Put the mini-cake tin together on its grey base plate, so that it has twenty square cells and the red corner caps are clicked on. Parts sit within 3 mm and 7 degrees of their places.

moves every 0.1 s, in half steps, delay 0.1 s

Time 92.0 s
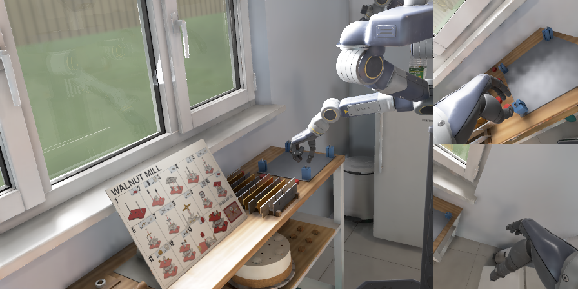C520 R646578716500600500435500576096t515488623i521606624m504606625r487607622l472604602e721575677 L566661623498600502581503441018t515470624i524437625m506438625r490460566l479461560e657602573

L402500470504498506500t500499500i500503500m500502500r499500500l501500500e425582505
L398500469504498506500i500501500m500501500l501500500e417574508
L397498468504500506500t500496498i499503499m500504499r500500499l500500499e410568505
L398498469504500506500t500500501i499500500m500501500r500500501l499500500e404562492
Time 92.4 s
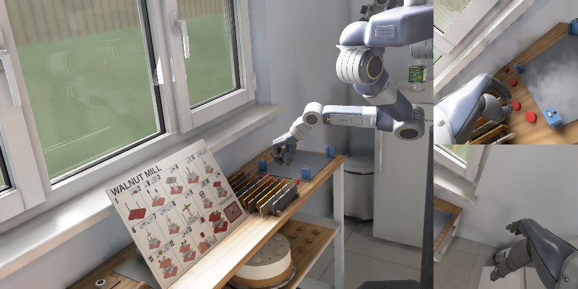C520 R646578716500600500435500576096t515488623i521606624m504606625r487607622l472604602e721575677 L545661617494600504581507442011t515466624i524441625m506440625r490460566l479461560e641621573

L400500469504500506500t500496499i500502499m500502499r500500499l500500499e392566458
L404500471504500506500t500501501i501500501m500500501r500500501l500500501e379568418
L424498475505500504500t500498499m500501500l501500500e397548417
L447496481505498504500t500501501i500499501m500500501e423526429
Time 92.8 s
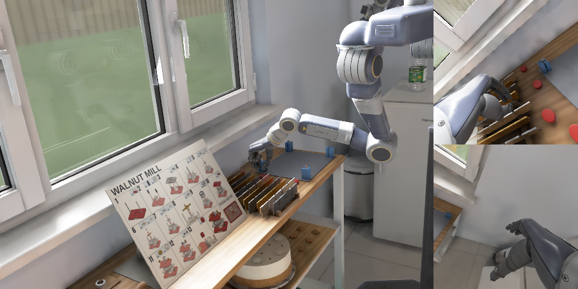C520 R646578716500600500435500576096t515488623i521606624m504606625r487607622l472604602e721575677 L523661611490599507581512442006t515464624i523442625m506442624r490460565l478461559e616636563

L463504485t500498500i500501500m500501500e428516416
L465506484t500501501i499500500m500499500e412506395
L458498488501500503500i500501500e414496413
L446498483503500503500i500499500m500499500
